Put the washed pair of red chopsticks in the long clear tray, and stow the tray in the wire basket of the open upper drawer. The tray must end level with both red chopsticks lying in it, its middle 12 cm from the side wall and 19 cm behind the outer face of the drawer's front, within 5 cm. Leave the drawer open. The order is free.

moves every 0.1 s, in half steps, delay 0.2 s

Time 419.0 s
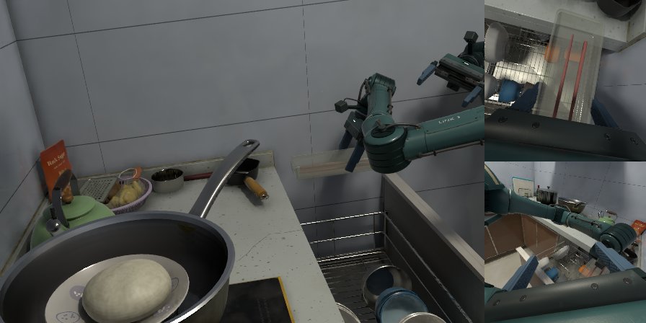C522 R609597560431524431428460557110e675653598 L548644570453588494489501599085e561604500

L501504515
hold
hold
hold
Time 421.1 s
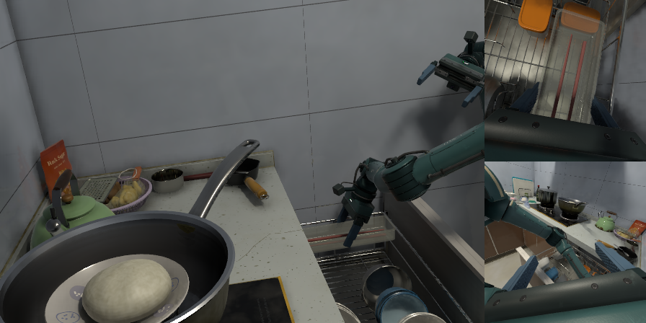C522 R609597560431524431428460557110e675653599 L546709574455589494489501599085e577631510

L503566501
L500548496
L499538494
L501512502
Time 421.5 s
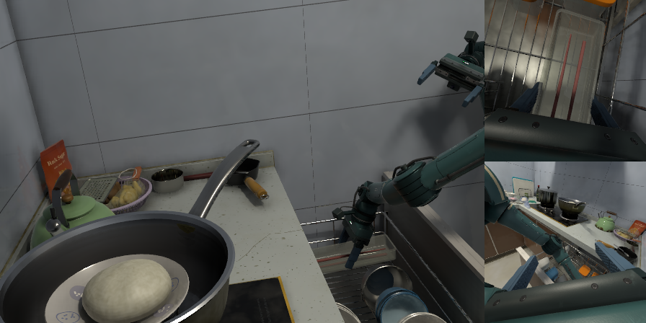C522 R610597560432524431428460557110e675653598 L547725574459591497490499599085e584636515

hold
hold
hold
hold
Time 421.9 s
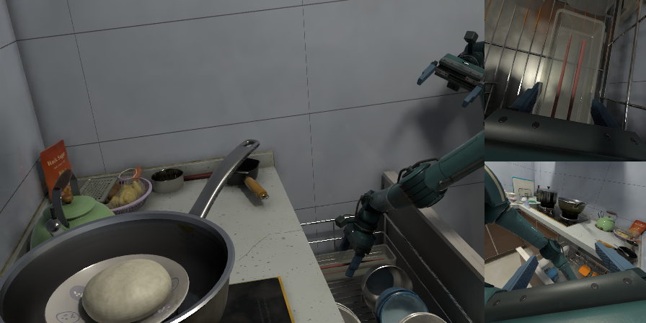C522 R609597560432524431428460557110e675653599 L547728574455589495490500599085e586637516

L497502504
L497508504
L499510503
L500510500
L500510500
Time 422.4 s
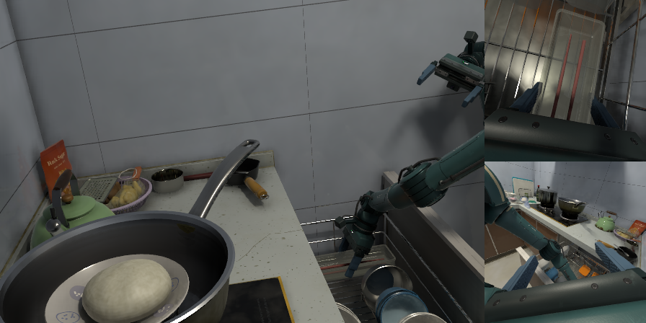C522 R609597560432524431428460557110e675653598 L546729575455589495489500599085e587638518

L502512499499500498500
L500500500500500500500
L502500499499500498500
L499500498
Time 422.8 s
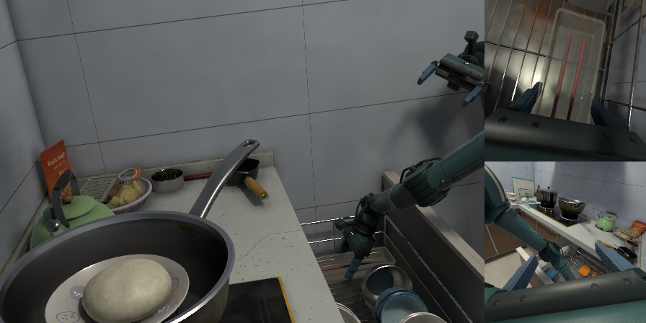C522 R610597560432524431428460557110e675653598 L546730575454589496490499599085e588638519

hold
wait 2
L500500500499500498515
hold
hold
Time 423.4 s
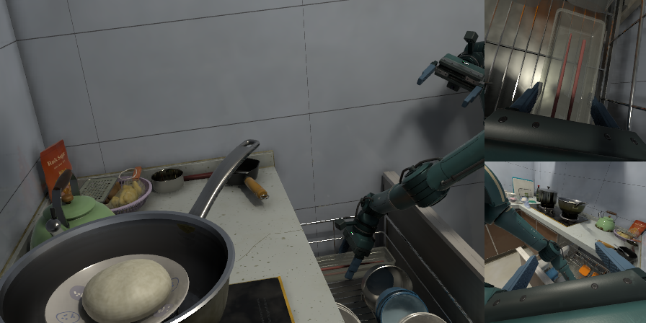C522 R609597560432524431428460557110e675653599 L546730575454589496490500599085e588638519

L500500500
hold
hold
L500488500
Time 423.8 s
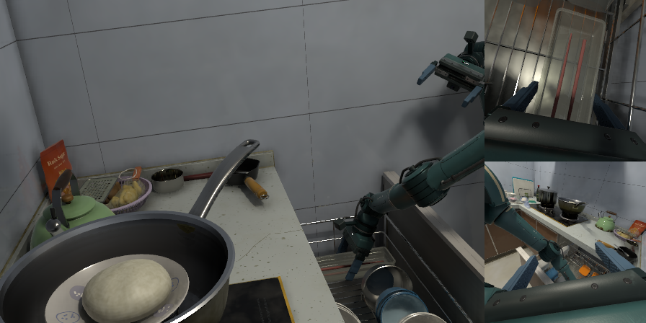C522 R609597560432524431428460557110e675653598 L546730575454589495490500599100e588638519

L500470500
L497444499
L499424498
L499406498
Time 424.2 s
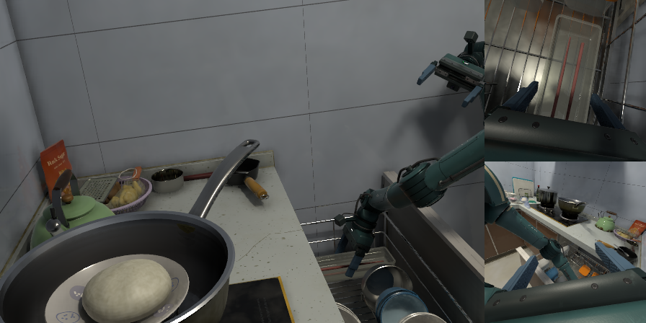C522 R609597560432524431428460557110e675653598 L546724575455589495490500599100e583636515

L500394500e452458467
L492392490e454454466
L491396484e460456465
L488396479498500501500e464456463
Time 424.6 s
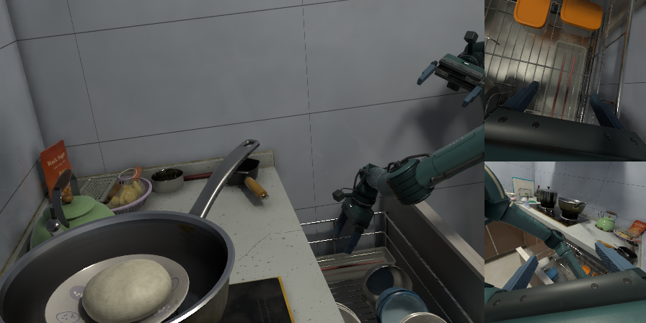C522 R609597560432524431428460557110e675653598 L546702574455589495489500599100e573628506

L487398475e468456463
L487404475
L489418476
L490442482
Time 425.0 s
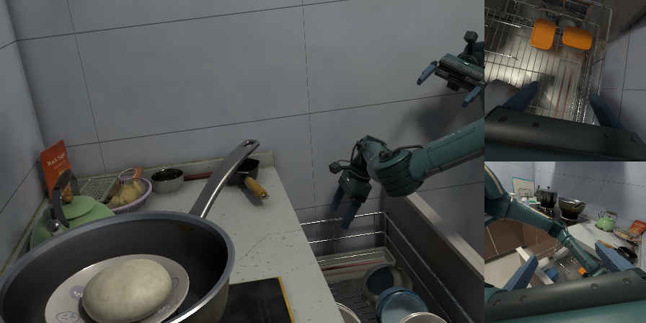C522 R609597560432524431428460557110e675653598 L543680569454589495489500599100e566619499

L494464489
L498482496500502500500
hold
hold
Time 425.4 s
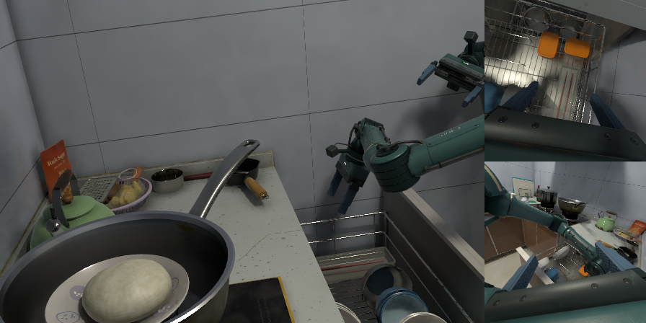C522 R609597560432524431428460557110e675653598 L542672567455589495489500599100e564616496

hold
hold
hold
hold
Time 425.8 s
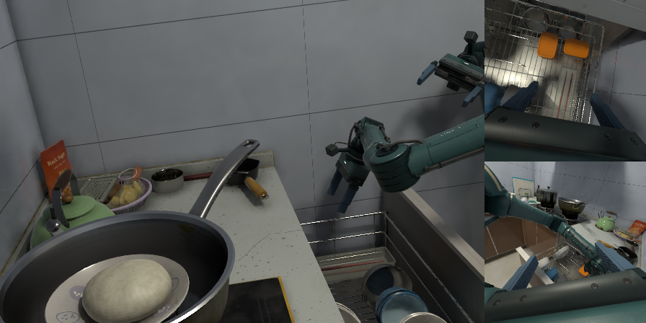C522 R609597560432524431428460557110e675653598 L542671567454589495490500599100e564615495

hold
hold
hold
hold
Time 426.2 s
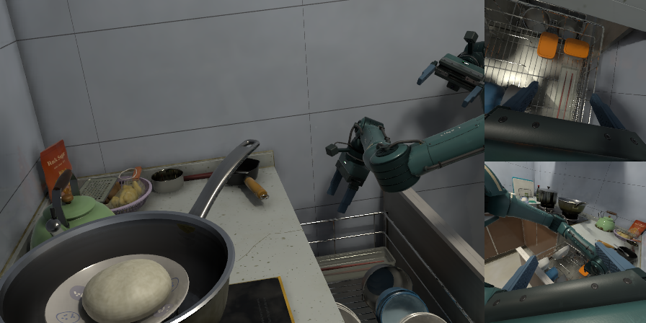C522 R609597560432524431428460557110e675653598 L542671567454589495490500599100e564615495

done
